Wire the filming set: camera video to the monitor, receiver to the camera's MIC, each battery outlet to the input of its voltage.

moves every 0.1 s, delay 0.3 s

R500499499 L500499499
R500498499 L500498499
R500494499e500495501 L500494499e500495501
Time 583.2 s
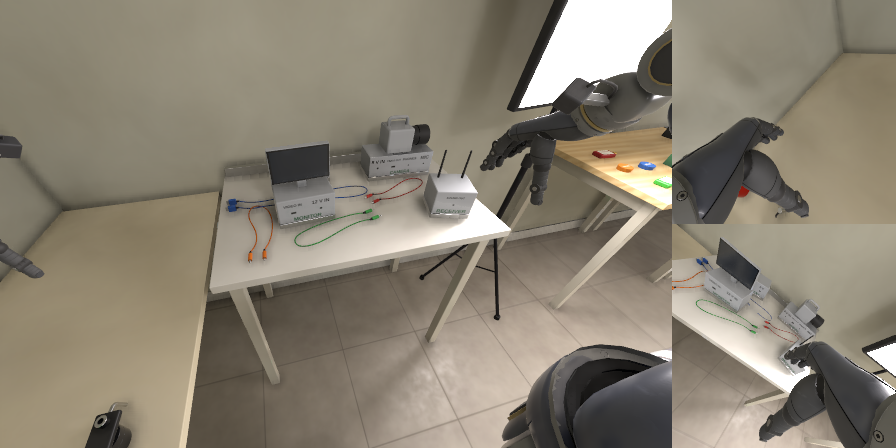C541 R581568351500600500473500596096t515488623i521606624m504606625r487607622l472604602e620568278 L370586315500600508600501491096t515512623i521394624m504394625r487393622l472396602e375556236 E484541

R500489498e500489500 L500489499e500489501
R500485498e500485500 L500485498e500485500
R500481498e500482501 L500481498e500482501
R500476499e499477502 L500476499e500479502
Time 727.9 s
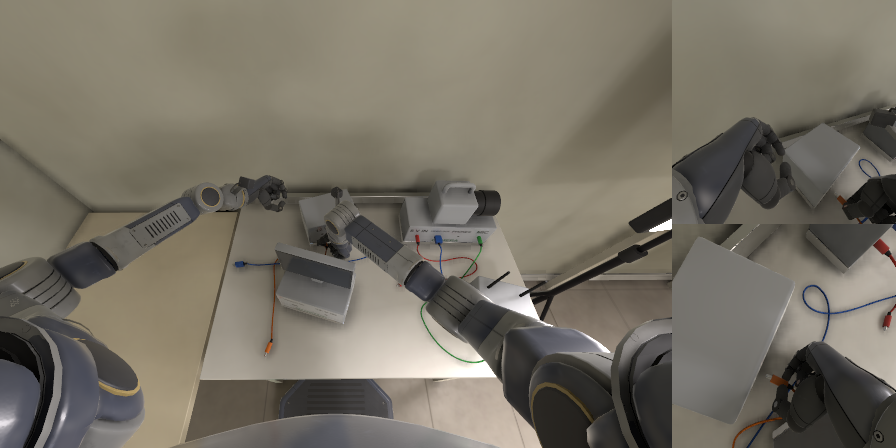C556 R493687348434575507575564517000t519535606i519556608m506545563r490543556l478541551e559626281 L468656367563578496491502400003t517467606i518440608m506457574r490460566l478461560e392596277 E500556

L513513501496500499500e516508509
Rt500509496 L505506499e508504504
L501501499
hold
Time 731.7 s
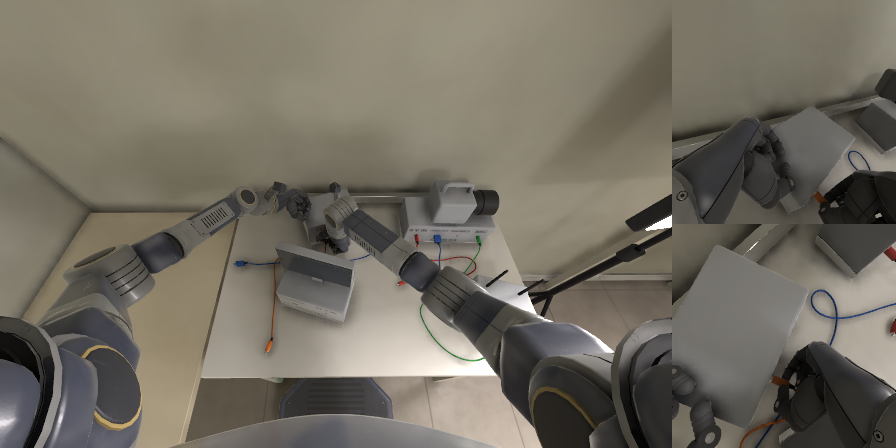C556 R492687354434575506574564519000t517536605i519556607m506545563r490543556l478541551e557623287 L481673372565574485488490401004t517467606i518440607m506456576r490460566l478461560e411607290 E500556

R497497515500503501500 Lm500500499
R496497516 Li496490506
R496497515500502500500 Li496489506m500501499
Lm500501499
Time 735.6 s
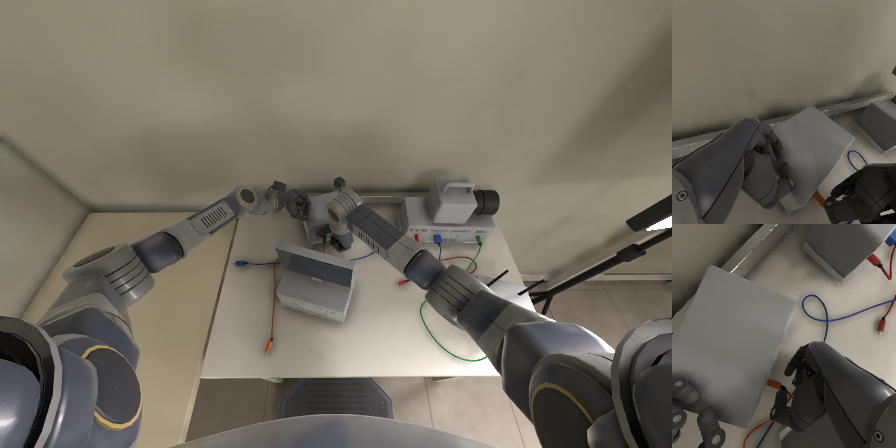C556 R495682354435575509575564514012t517528606i517566608m506544574r490540566l478539560e559623288 L482673372565574484488489401003t517467606i518440607m506456575r490460566l478461560e411606290 E500556

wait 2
R501502503
R501502504
R500502504 Lr500500499
hold
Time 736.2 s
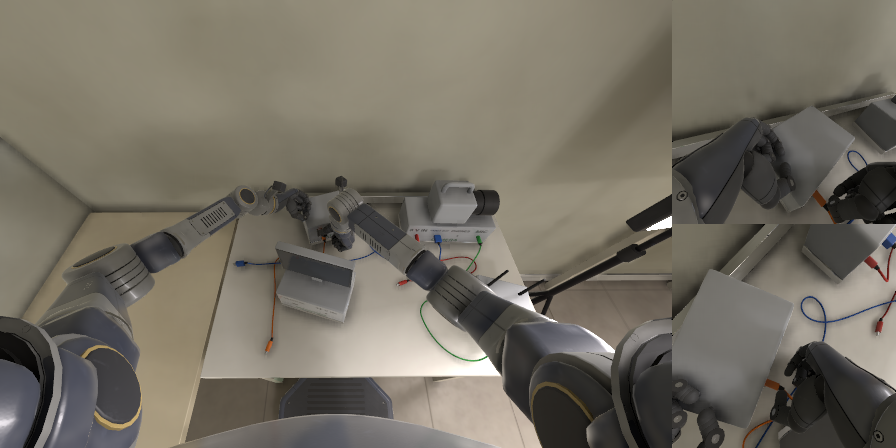C556 R495682354435575509575564514012t517528606i517566608m506544574r490540566l478539560e559623287 L482673372565574484488489401003t517467606i518440607m506457574r490460566l478461560e411606290 E500556

hold
R502501501i500499500 Lr500501500
R505499499501497499500t500502500i500498499
R509498497502493499500t500508498i501492497m500500498r500500498l501500498
R514496495504489498500t500503499i500497499m500500499r500500499l500500499 Lm500499500
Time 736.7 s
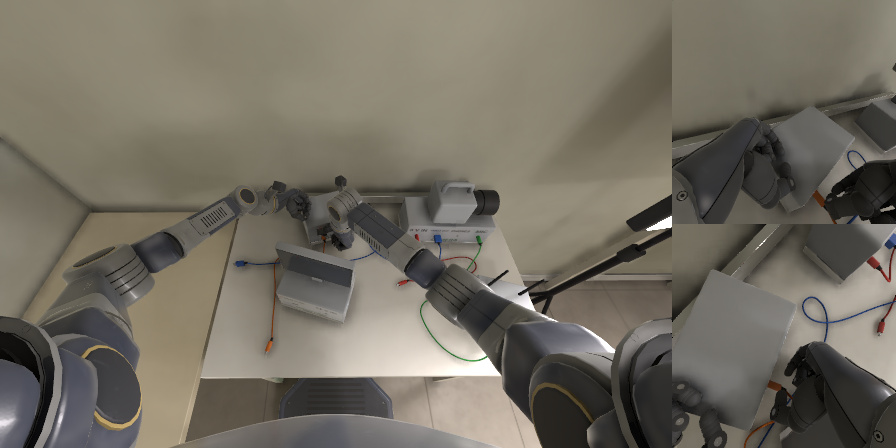C556 R495682355435575509575564514012t517528606i517566608m506544574r490540566l478539560e559622288 L482673372565574484488489401003t517467606i518440607m506457574r490460566l478461560e411606290 E500556

R518494492505486498500t500499501i500502501m500500501r500500501l500499500
R520493491505484498500l500500501 Lr500499500
R521493490506483497500
R520493490506483497500t500499500
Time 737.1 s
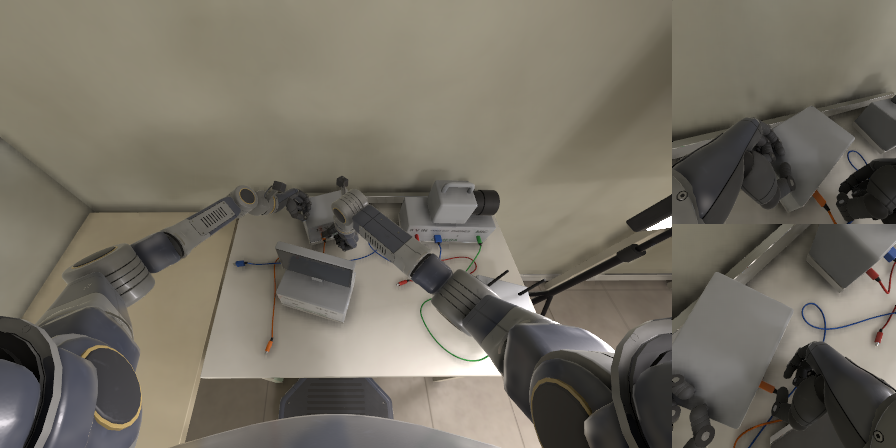C556 R499681353435576505575562524005t517533605i518561606m506544573r490540565l479539559e563624285 L482673372565574484488489401003t517467606i518440607m506457574r490460566l478461560e411606290 E500556

R520493491505483498500e516506481
R520493491506483498500e515505481 Lr499500501
R520493491506483497500
R519493491506484497500 Lm501500500
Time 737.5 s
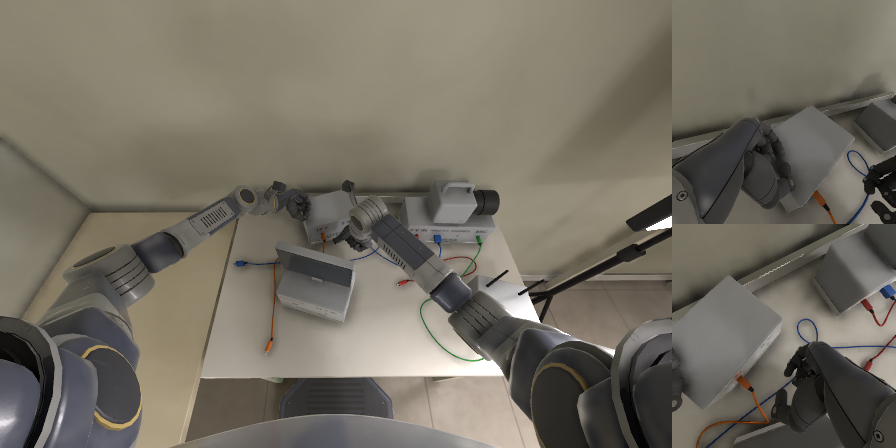C556 R507677348438579496568556548010t517529606i518565607m506544574r490540566l479539560e570628276 L482673372565574484488489401004t517467606i518440607m506456574r490460566l478461560e411606290 E500556

R520493491505484497500
R520492491505483497500 Lm500501500
R519493491506483498500 Lm500501500
R519493491506483498500
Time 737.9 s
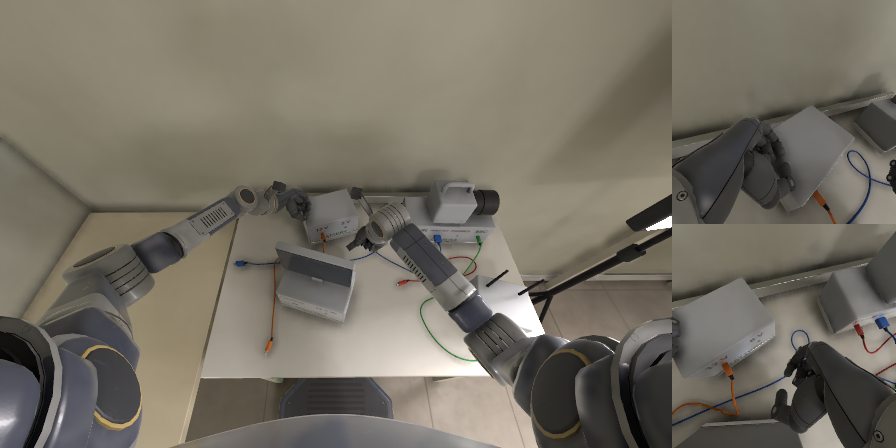C556 R516673342444582489555547569010t517529606i518565607m506544574r490540566l479539560e575631266 L482673372565574484488489401004t517467606i518439607m506456574r490460566l478461560e411606290 E500556

R520493491505483497500e502503479
R520493490505483497500e502502481
R519493490506483497500e500502481
R520493491506483497500 Lr500499500
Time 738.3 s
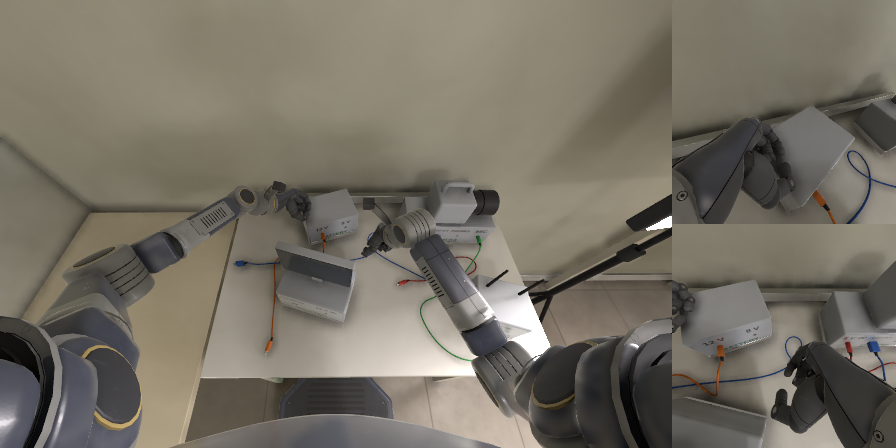C556 R525670337451585483537538585010t517529606i518565607m506544574r490540566l479539560e576633255 L482673372565574484488489401004t517467606i518439607m506457575r490460566l478461560e411606290 E500556

R520493491505483497500
R520493490505483497500 Li495482507
R519493490506483497500
R519493490506483498500
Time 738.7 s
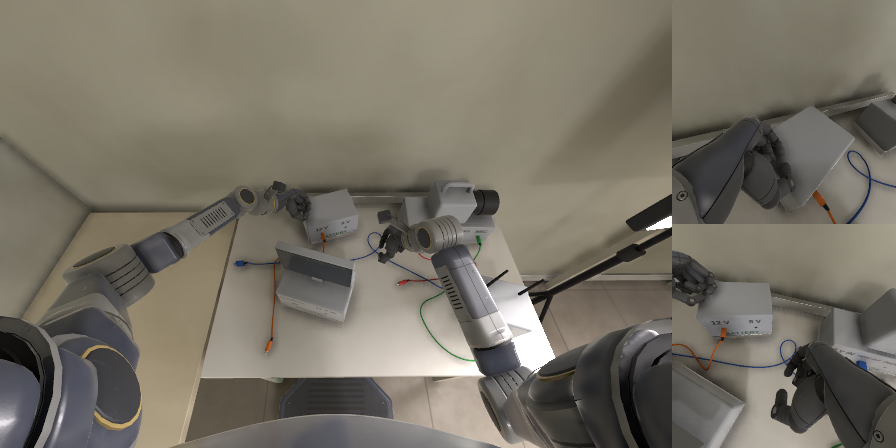C556 R534666332460589480515528595010t517529606i518565607m506544574r490540566l479539560e576634247 L482673372565574484488489401004t517467606i518439607m506457575r490460566l478461560e411606290 E500556

R520493490505483498500
R520493490505483497500e521492492 Lr500500501
R519494490505483497500
R519496491505484497500 Lm500499500
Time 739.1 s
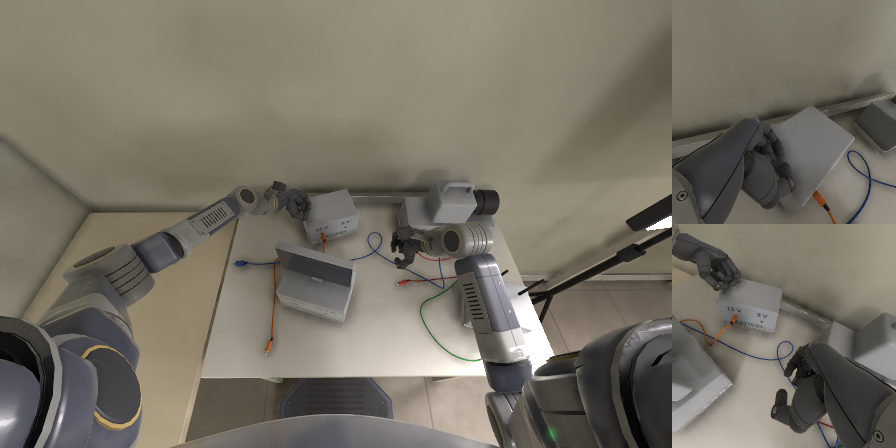C556 R542662327469593479491519598010t517529606i518565607m506544574r490540566l479539560e577634240 L482673372565574484488489401004t517467606i518439607m506457574r490459566l478461560e411606290 E500556

R517501493505486498500
R511515496503490499500
R506529499501495499500e506496491 Li495483507
R502538501500498500500e517490493
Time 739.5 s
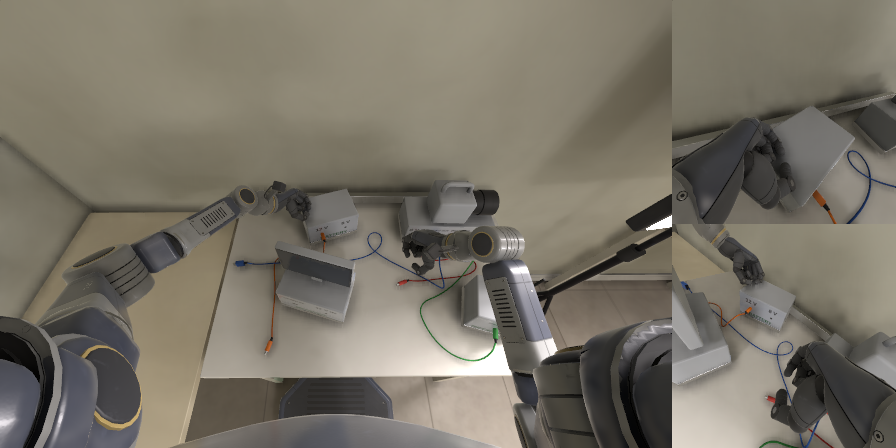C556 R551659321479596481467511594010t517529606i518565607m506544574r490540566l479539560e585631236 L481673372565574484488489401004t517467606i518439607m506457574r490460566l478461560e410606290 E500556

R501543502e526485497
R501544502e527484503
R501542502e524485508
R500533502e517489509
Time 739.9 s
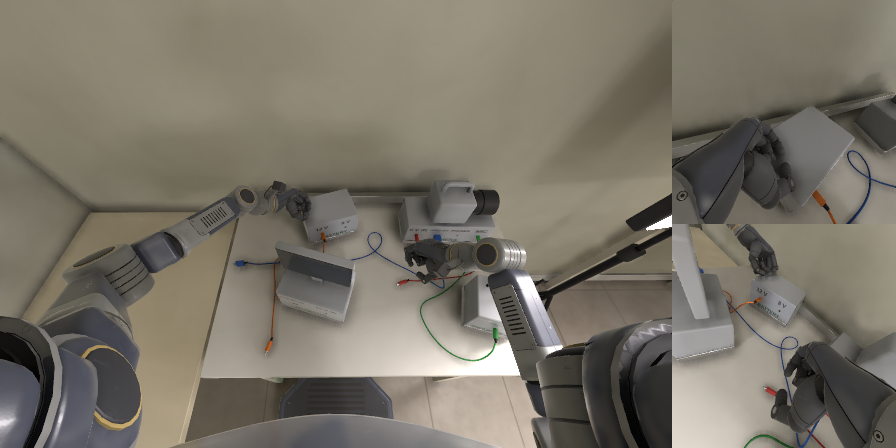C556 R554670319482597482457509590010t517529606i518565607m506544574r490540566l479539560e590628232 L482673372565574484488489401004t517467606i518439607m506456574r490460566l478461560e411606290 E500556

R500522502e507496506
R500511502 Li495484508m499500500
hold
hold
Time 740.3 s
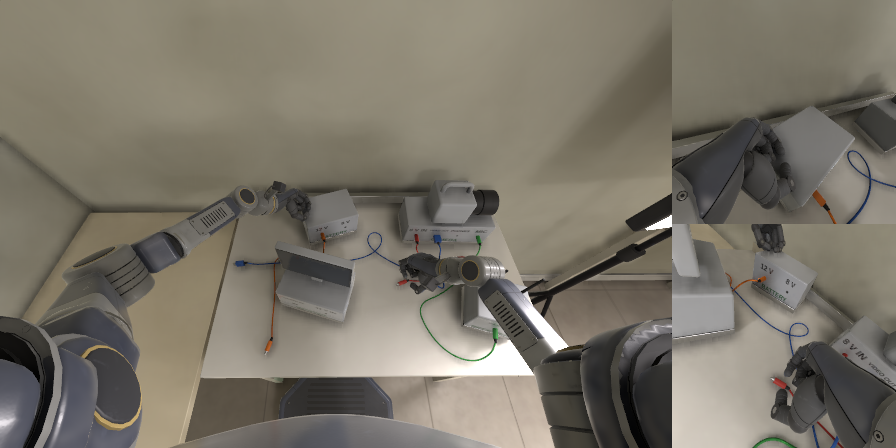C556 R555687319482597481457509590010t517529606i518565607m506544574r490540566l479539560e600622235 L481673372565574484488489401004t517467606i518439607m506456574r490460566l478461560e410606290 E500556

hold
R501507506 Lm501500500
R501513510
R500516512
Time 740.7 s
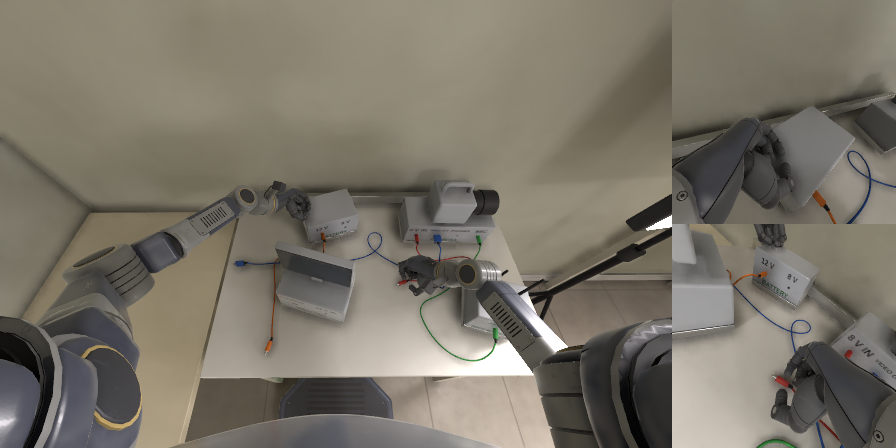C556 R555690319482597482457509590010t517529606i518565607m506544574r490540566l479539560e600621235 L481673372565574484489489401004t517467606i518440607m506456574r490460566l478461560e410606290 E500556

R501517512
R501517509
R501515506 Lm500500501
R501510504
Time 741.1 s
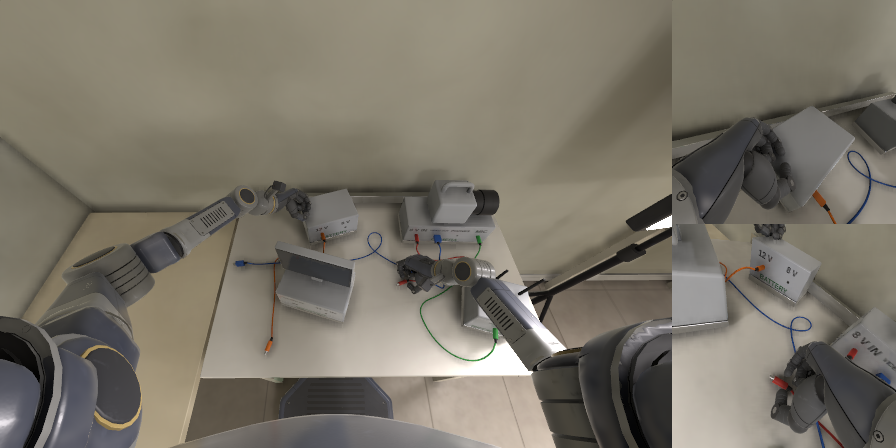C556 R555695323482597482457509590010t517529606i518565607m506544574r490540566l479539560e599623238 L481673372565574484488489401004t517467606i518440607m506456574r490460566l478461560e410606290 E500556

R500507502 Lr499500500
hold
R500503501
Rt500504500i500497501
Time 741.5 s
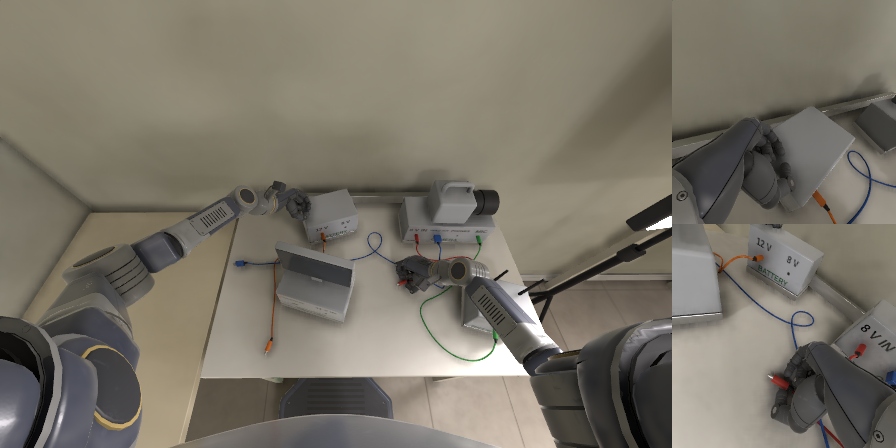C556 R555700324482597482457509590010t517529606i518565607m506544574r490540566l479539560e597624241 L481673372565574484488489401004t517467606i518440607m506457574r490460566l478461560e410606290 E500556

Rt500505500i500496501 Lr500499500
hold
Ri500496501
Ri500496501
Rt500502500i500496501
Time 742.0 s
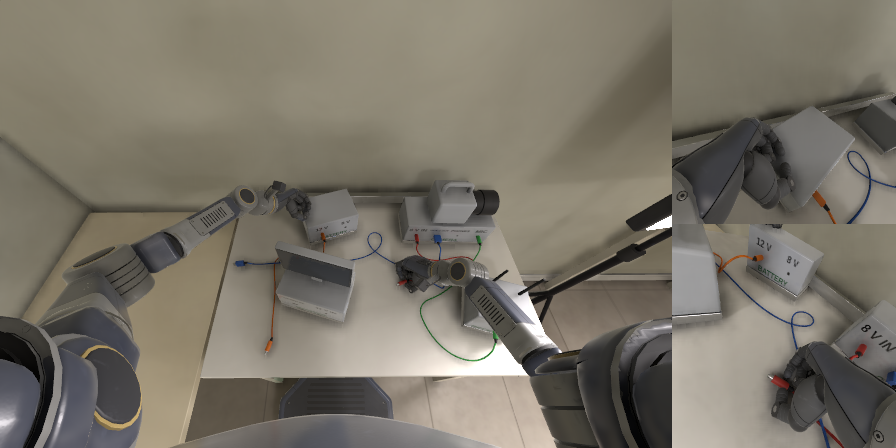C556 R555700325482597482457508590007t517531606i518563607m506544574r490540566l479539560e597625241 L481673372566574484489489401004t517467606i518440607m506457574r490460566l478461560e411606290 E500556

Rt500501499i500498499r500500499
Rt501509495i502491495m500500497r500500497l500500498 Lm499500500r500500501
Rt502517490i503485490
Rt503518489i504484490m500500497r500500497l501500497
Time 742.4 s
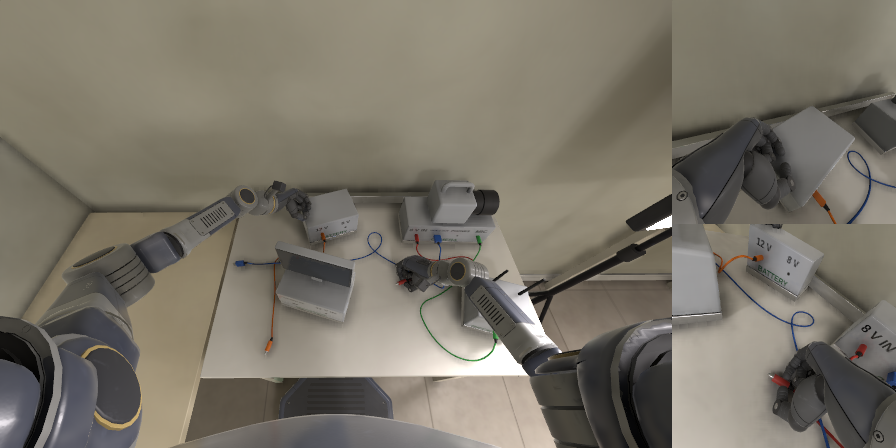C556 R555700325482597482457508590002t517534606i518558608m506544574r490540566l479539560e597625241 L481673372565574484488489401004t517467606i518440607m506457574r490459566l478461560e410606290 E500556

R500501501t503519489i503482489m500500497r500500497
R501497501m500500497r500500497l501501498 Lm501500500
R501491501t502517491i504483490m500500497r500500497l500500498
R500481502t501513493i502487492m500500497r500500497l500500498
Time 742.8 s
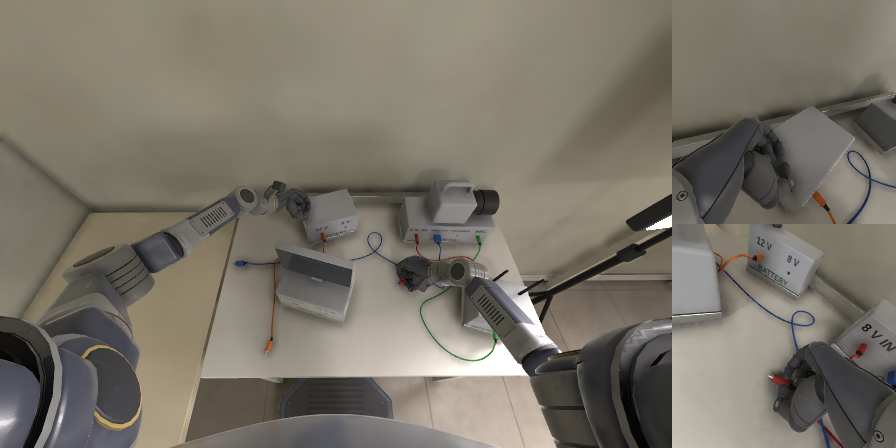C556 R555701324482597482457509590000t518536605i519557606m506544571r490540563l479539557e597625241 L481673372565574484489489401004t517467606i518440607m506457574r490460566l478461560e410606290 E500556

R500475502t501508496i502491495m500500497l500500498
R501484502i501492495m500500497r500501497l500501498
R500495502m500500497l500501498
R500500502l500501498
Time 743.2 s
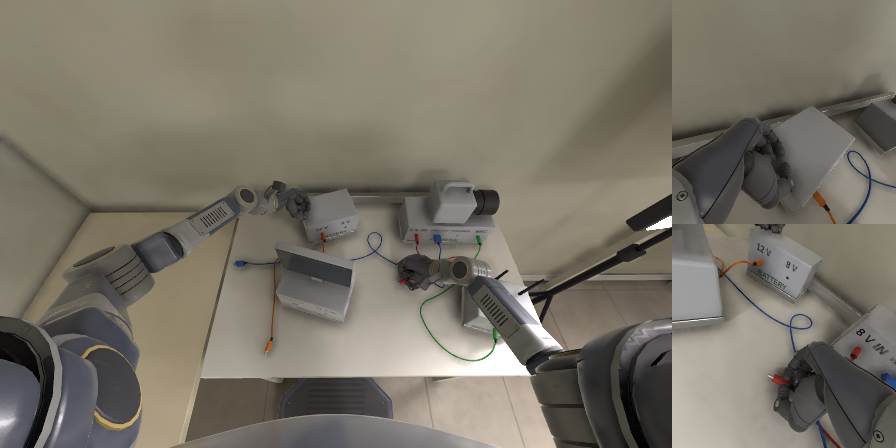C556 R555696324482597482457509590000t518536606i519556608m507544567r490540560l479540554e598624240 L481673372565574484488489401003t517467606i518440607m506457574r490460566l478461560e410606290 E500556

Rm500501498r499501499
Li495483507
Lm499499500
Rt501508496r500502499l500501500
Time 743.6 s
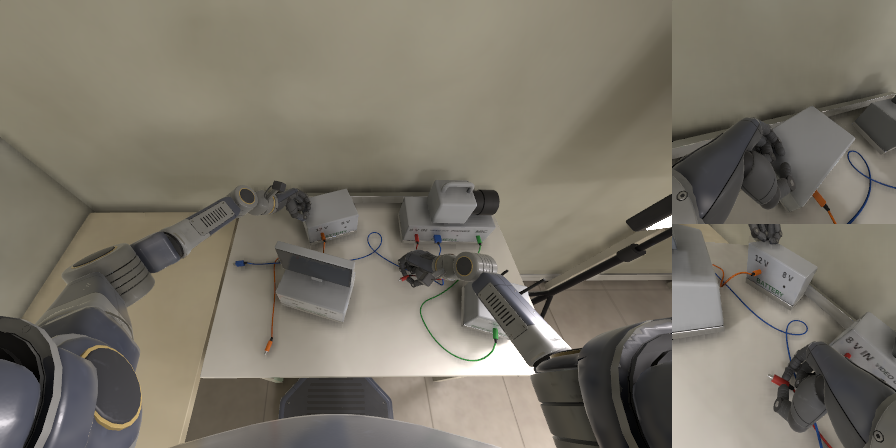C556 R555691324482597482457509590000t518536606i518557608m507544564r491541557l478541552e599623239 L481673372565574484488489401003t517467606i518440607m506457574r490460566l478461560e410606290 E500556

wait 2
Lm501500500
hold
R500501502
R497501504499503500500
R494500507498508501500
R490500509497512501500 Lm500501501
R487500511495516501500
R486500512495518502500
